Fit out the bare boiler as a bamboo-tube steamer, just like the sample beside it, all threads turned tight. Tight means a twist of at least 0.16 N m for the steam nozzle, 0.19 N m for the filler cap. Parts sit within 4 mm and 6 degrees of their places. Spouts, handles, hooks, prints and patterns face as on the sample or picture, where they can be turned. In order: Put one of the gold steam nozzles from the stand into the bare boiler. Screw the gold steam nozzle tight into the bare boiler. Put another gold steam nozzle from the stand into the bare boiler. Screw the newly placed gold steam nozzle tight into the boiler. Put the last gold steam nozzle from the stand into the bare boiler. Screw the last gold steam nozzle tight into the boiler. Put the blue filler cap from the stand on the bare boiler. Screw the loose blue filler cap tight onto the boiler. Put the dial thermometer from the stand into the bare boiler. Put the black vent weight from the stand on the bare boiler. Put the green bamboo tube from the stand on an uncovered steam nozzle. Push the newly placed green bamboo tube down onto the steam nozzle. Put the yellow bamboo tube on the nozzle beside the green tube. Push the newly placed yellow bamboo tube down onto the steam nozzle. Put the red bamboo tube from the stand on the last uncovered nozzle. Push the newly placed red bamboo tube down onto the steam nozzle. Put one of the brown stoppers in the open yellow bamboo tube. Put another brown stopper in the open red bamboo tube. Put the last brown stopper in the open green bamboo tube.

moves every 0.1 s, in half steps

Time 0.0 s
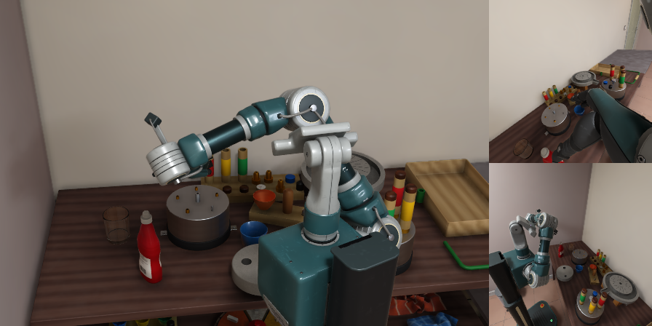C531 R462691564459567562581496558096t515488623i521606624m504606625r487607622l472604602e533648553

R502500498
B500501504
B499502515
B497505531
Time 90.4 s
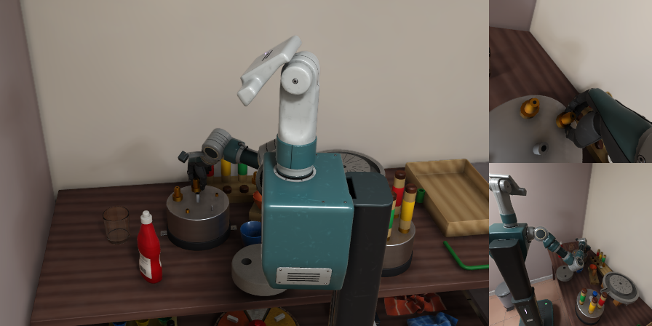C531 R468767660500600498458501591014t509533622i524566625m505557622r490541557l479541552e551727598

R492498494500570500500m500499500l500501499
R490498494500550500500t509518494i498485496m500496499r500501499
R486496493500524500500r499501499
Ri498486496m500496499r499501499
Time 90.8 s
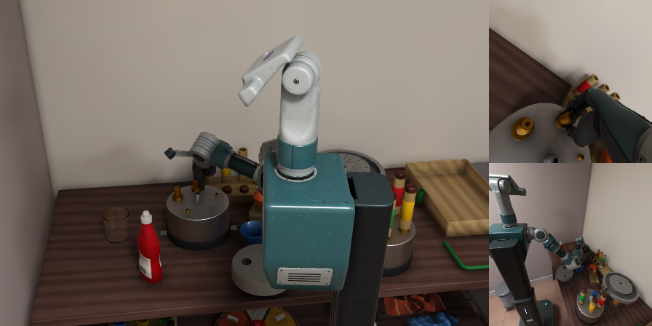C531 R468768660500600499492501600007t507537621i524564625m505553621r490542556l478542551e543731597

Rt510516495i498485496m500497500r499502499
Rt510517495i498485496
Ri498484496
Rt511517495i498483495m500496499
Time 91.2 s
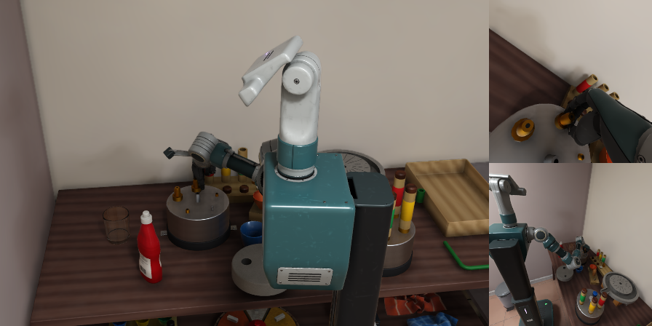C531 R468767660500600499493501600004t506539621i524563626m505552622r489543556l478542551e543731597

Ri498484495
Rt510507498i498491497m500503501r500499502l500499501
R486498491498500500500t509491502i499504499m501515503r501498506l501498505
Rt508481503i500511499m501522503r501496507l500499505
Rt509480503i500512499m501519502r500498507l501499504
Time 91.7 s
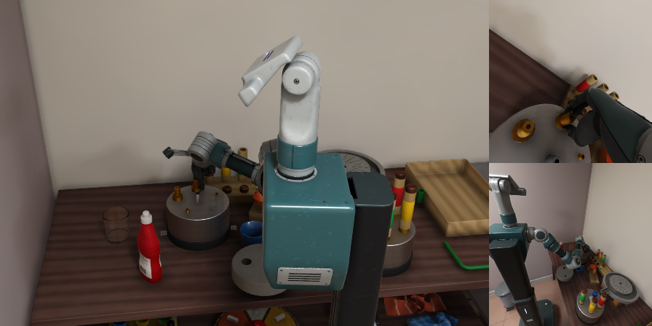C531 R468767660500600499494501600019t505532622i524567625m506564625r490541561l478540555e542731597

Rt512482502l500500502
Rt506492500i500503500r500501503l500500502
R502500500t501499500l500500502
Rt499503500
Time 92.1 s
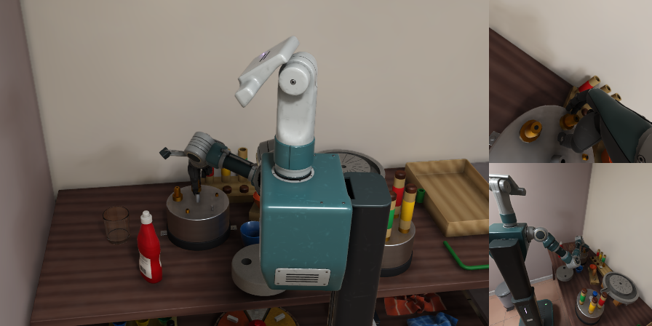C531 R466767659500600498493502600044t517516624i524575625m507575625r490540566l478540558e541731597

hold
Rl501499501
hold
R502498500
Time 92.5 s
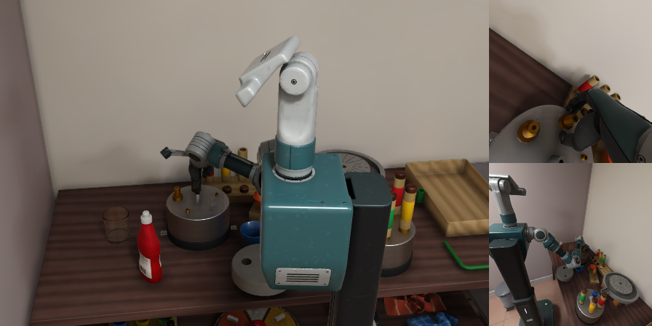C531 R466767659500600498493502600041t516519624i524575625m507575625r490540566l479539559e542731597

hold
hold
hold
R502480496
R502458496e501486514
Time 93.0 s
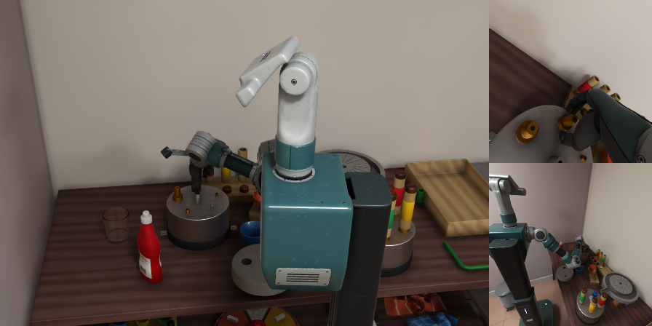C531 R466766660500600498493502600041t516519624i524575625m507575625r490540566l479539559e542731597

R502440498502502500500e499480520
R508438504500504500500e497480520
R533446528500510500500e503482514
R560460553500516500500e514484511
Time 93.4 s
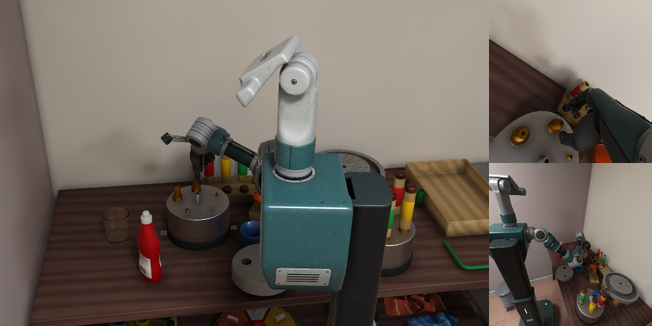C531 R469755662500600499496501600041t516519624i524575625m507575625r490540566l479539559e542727601

R579476568500518500500e520484507
R585486572500518500500
R587490574500518500500
R587490574500518498500
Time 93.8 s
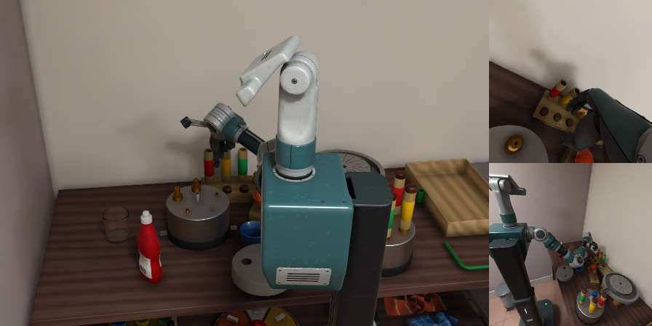C531 R485752676500600498509502600041t516519624i524575625m507575625r490540566l479539559e546725602

R587490576502516498500
R585494574502518498500
R585506574502518500500e503478516
R581522570500520500500e499478518
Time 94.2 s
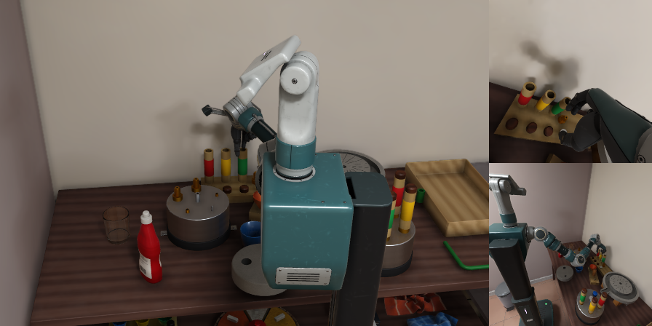C531 R502751692500600498521502598041t516519624i524575625m507575625r490540566l479539559e547721604

R571548561500520500500
R558572551502518498500
R539588532502514498500
R521590517502512498500
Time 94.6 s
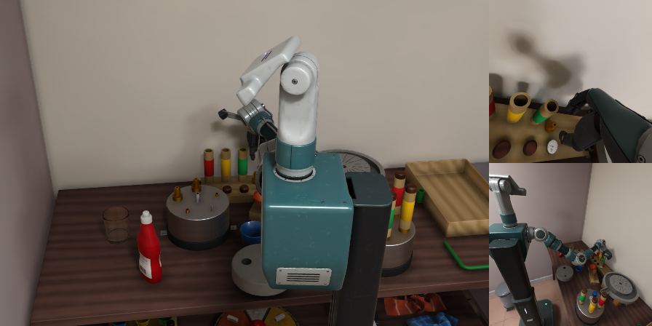C531 R514764703500600497532502595041t516519624i524575625m507575625r490540566l479539559e545720606

R508576504502508500500
R502554500
R500528498
hold
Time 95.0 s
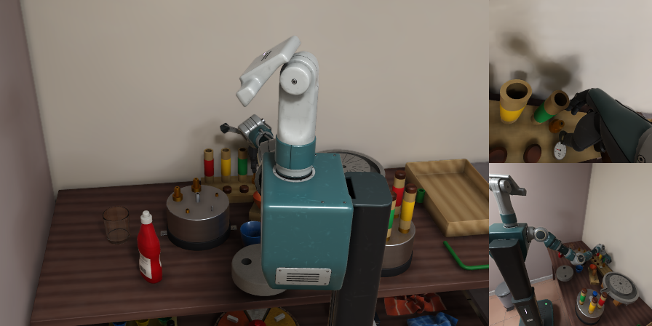C531 R515776704500600498536502593041t516519624i524575625m507575625r490540566l479539559e542723605

hold
R498498496500502500500
hold
hold
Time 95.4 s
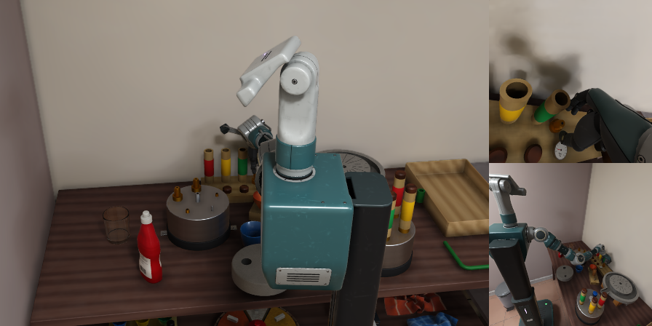C531 R515776704500600498537502593041t516519624i524575625m507575625r490540566l479539559e542723605

hold
hold
hold
R498498496
hold
R498498496
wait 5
R500516496
